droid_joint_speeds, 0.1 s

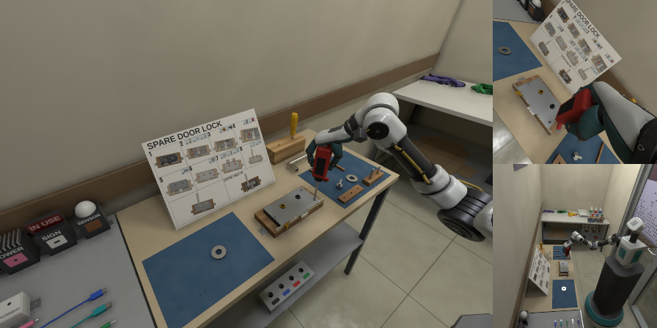R joints 28 38 110 43 -93 8, 518 -368 997, 1 3 -100, 99 12 1, 35, tips 14 22 124, 24 71 126, 8 73 126, -10 43 56, -22 42 50. Torso joints 338. Base. Camera 316 220 1452, 52 -60 -61, -77 -64 -3

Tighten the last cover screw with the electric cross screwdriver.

[0.08, -0.01, 0.00, 0.00, -0.08, 0.01, 0.79, 0.000, 0.000, 0.000, 0.000, 0.000, 0.000, 0.000, 0.000, 0.000, 0.000, 0.000, 0.000, 0.000, 0.000, 0.000, 0.001, 0.000, 0.000, 0.00]
